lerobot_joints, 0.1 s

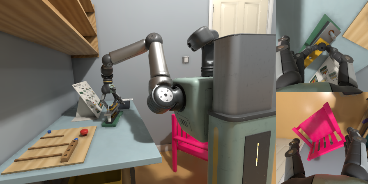R joints -18 141 18 97 -74 46 30, 485 -430 134, 0 0 -100, 0 100 0, 126, tips 0 -75 145, 23 74 147, 0 74 147, -23 74 147. L joints 149 -13 118 113 55 48 95, 418 443 119, 0 0 -100, -25 97 0, 19, tips 0 19 144, 23 -89 139, 0 -17 146, -23 -89 139. Torso joints 446. Base. Camera -491 492 338, 95 -26 -15, -27 -96 -6
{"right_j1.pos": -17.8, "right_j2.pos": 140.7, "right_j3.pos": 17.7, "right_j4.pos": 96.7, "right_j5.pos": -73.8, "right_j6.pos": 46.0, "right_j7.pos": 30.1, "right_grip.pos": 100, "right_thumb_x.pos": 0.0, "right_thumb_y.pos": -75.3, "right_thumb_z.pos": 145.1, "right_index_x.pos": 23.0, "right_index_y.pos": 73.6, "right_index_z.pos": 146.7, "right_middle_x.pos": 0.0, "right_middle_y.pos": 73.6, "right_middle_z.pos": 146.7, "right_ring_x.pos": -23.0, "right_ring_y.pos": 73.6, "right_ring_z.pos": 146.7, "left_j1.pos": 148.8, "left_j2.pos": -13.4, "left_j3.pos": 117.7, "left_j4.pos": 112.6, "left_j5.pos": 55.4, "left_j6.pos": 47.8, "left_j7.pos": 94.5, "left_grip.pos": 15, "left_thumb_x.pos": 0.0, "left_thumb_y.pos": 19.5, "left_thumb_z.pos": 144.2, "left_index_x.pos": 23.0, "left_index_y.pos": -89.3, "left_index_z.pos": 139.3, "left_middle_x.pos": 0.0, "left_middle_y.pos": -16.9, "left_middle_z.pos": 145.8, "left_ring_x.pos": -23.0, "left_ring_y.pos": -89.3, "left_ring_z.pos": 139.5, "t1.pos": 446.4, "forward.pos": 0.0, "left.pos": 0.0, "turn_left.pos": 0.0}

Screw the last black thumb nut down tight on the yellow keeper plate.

{"right_j1.pos": -17.7, "right_j2.pos": 140.7, "right_j3.pos": 17.7, "right_j4.pos": 96.7, "right_j5.pos": -73.9, "right_j6.pos": 46.1, "right_j7.pos": 30.0, "right_grip.pos": 100, "right_thumb_x.pos": 0.0, "right_thumb_y.pos": -75.3, "right_thumb_z.pos": 145.1, "right_index_x.pos": 23.0, "right_index_y.pos": 73.6, "right_index_z.pos": 146.8, "right_middle_x.pos": 0.0, "right_middle_y.pos": 73.6, "right_middle_z.pos": 146.8, "right_ring_x.pos": -23.0, "right_ring_y.pos": 73.6, "right_ring_z.pos": 146.8, "left_j1.pos": 148.6, "left_j2.pos": -13.5, "left_j3.pos": 117.4, "left_j4.pos": 112.5, "left_j5.pos": 55.8, "left_j6.pos": 47.9, "left_j7.pos": 85.3, "left_grip.pos": 3, "left_thumb_x.pos": 0.0, "left_thumb_y.pos": 4.7, "left_thumb_z.pos": 138.4, "left_index_x.pos": 23.0, "left_index_y.pos": -82.3, "left_index_z.pos": 143.3, "left_middle_x.pos": 0.0, "left_middle_y.pos": 4.6, "left_middle_z.pos": 136.4, "left_ring_x.pos": -23.0, "left_ring_y.pos": -83.3, "left_ring_z.pos": 142.5, "t1.pos": 445.8, "forward.pos": 0.0, "left.pos": 0.0, "turn_left.pos": 0.0}
